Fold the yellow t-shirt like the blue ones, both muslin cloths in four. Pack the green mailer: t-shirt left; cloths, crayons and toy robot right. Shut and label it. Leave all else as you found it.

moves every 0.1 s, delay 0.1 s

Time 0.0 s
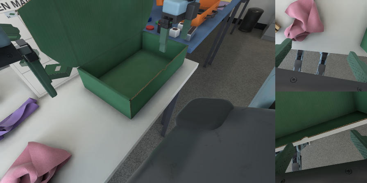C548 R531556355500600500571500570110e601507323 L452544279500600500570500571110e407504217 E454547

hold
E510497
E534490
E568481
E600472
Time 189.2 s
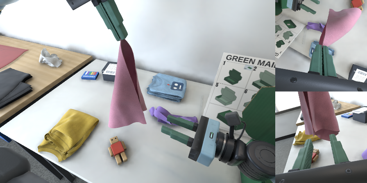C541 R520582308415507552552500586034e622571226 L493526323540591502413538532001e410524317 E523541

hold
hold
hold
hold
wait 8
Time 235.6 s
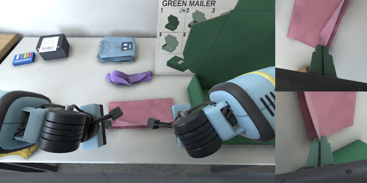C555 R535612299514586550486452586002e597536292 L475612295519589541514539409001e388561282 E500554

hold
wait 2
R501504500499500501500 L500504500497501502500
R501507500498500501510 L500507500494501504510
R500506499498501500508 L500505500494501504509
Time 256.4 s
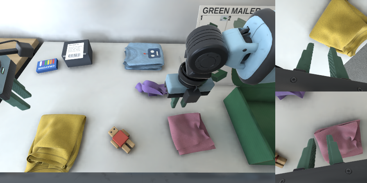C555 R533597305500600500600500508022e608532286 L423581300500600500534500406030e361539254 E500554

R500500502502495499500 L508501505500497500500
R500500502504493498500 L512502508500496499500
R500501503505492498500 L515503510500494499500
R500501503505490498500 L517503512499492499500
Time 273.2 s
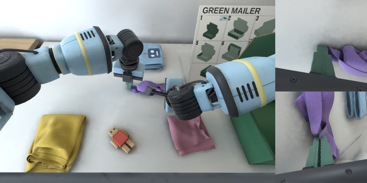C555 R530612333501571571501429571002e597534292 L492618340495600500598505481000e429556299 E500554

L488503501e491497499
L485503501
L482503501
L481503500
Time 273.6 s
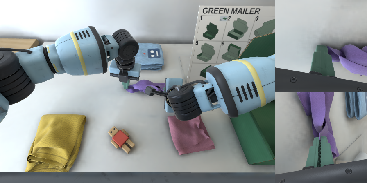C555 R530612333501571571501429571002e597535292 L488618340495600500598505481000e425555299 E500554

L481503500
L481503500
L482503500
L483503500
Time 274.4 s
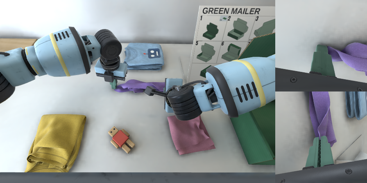C555 R530613333501571571501429571002e597535292 L475618340495600500598505481000e414555296 E500554

L499503500
hold
L499503500500500501500
hold
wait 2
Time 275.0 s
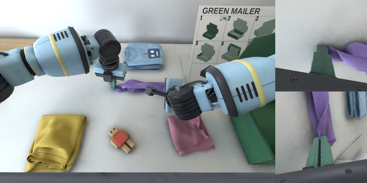C555 R530613333501571571501429571002e597535292 L475618340495600500598505481000e414555296 E500554

L498501500500500499500
L497498500500500498500
L498494500500500496500
L499490500500499495515
L500489500500499494500
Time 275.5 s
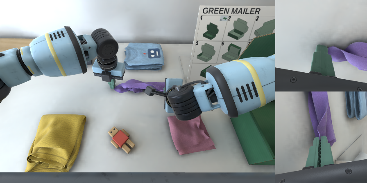C555 R530613333501571571501429571002e597535292 L474617340499600500598501481000e411555295 E500554

L502489501500500494526
L502491501500500494500
L503494500500500494500
L502497500
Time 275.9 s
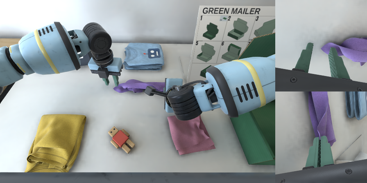C555 R530613333501571571501429571002e597535292 L474613340507600500598493482032e408555295 E500554

hold
hold
hold
L502501497e500497501
L504503495
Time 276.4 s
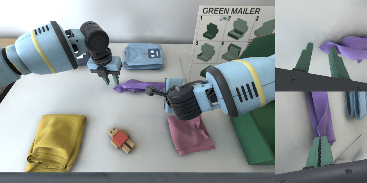C555 R530613333501571571501429571002e597535292 L475612340510599500598490482032e407555294 E500554

L504505495
L504507495
L503508496
L501509499499501500500
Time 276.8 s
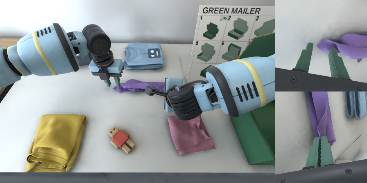C555 R530612333501571571501429571002e597534292 L477614338510600500598490482032e407555294 E500554

L500508500
L500507500
hold
hold
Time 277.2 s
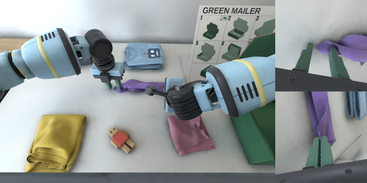C555 R530612333501571571501429571002e597534292 L477617338510600499598490481032e408557294 E500554

hold
L500501500
hold
L500502500
L500502500
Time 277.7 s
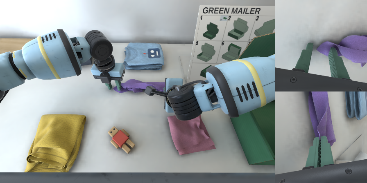C555 R530612333501571571501429571002e597534292 L477618338510600499598490481032e408557294 E500554

L500503500
hold
L500503500
hold
L501502500500500499495
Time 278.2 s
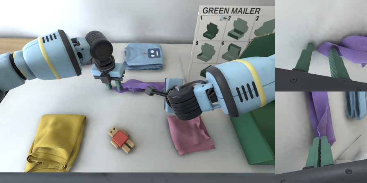C555 R530612333501571571501429571002e597534292 L477618338510600499598490481032e408557294 E500554

hold
L503502499500500499494
L503502499
L504502499500500500494
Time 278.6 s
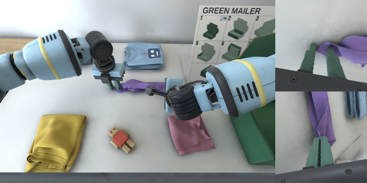C555 R530612333501571571501429571002e597534292 L477618338510599500598490481022e408557294 E500554

L504501499
L504501499500500499494
hold
L503501499500500500497
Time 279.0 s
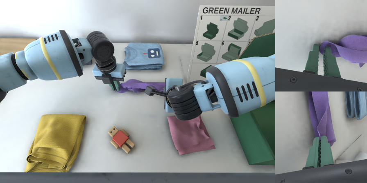C555 R530612333501571571501429571002e597534292 L478618338510599500598490481010e409558294 E500554

L503502499
L503501500500500500495
L502501500
L501502500
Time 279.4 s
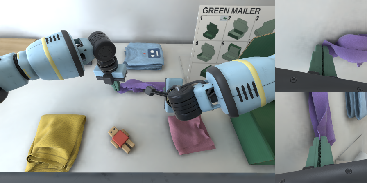C555 R530612333501571571501429571002e597534292 L479618338510599500598490481001e410558294 E500554

hold
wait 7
R500497501499500500500 L500498499501502500500
R500494501498500500500 L499493499501505501500
R499491501498500500500 L498488500502507501500
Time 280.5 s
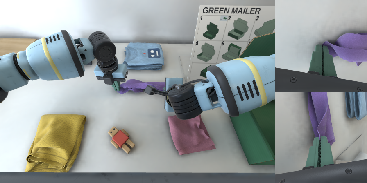C555 R530611333501571570501430571002e597534292 L480618337510599500597490479001e409558294 E500554

R498490500497500500500 L497484499503509501500
R498487500496500500500 L497481499504511502500
R499485501496500500500 L497479499504512502500
R499485500496500500500e501484498 L497480497503513503500
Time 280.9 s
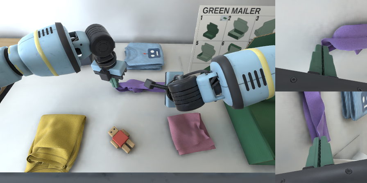C555 R529606333501575566501434575002e598530291 L479610337508600504593494464001e408554295 E500554

R498484499496500500500 L496480497503514503500
R497484499496500500500 L496480497503514503500
R498485498496500500500 L495481496503514503500
R497484498496500500500 L496481496504514503500
